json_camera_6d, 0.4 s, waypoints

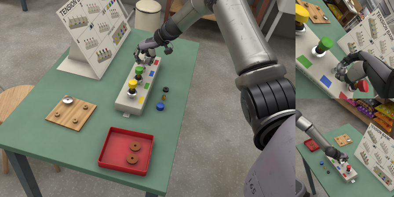R -13 -144 1050, -9 71 70, -96 -24 12, 28, tips 12 18 104, 20 59 105, 5 59 105, -8 36 47. Base. Camera 724, 10 -71 -70
{"arm": {"position": [-0.013, -0.144, 1.050], "rotation": [-0.256, 0.665, -0.701, -0.962, -0.244, 0.120], "gripper": 0.028, "thumb": [0.012, 0.018, 0.104], "index": [0.020, 0.059, 0.105], "middle": [0.005, 0.059, 0.105], "ring": [-0.008, 0.036, 0.047]}, "base": [0.000, 0.000, 0.000]}

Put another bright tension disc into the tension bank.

{"arm": {"position": [-0.015, -0.129, 1.066], "rotation": [-0.257, 0.666, -0.700, -0.962, -0.246, 0.120], "gripper": 0.013, "thumb": [0.014, 0.035, 0.100], "index": [0.018, 0.049, 0.103], "middle": [0.006, 0.051, 0.103], "ring": [-0.008, 0.037, 0.047]}, "base": [0.000, 0.000, 0.000]}
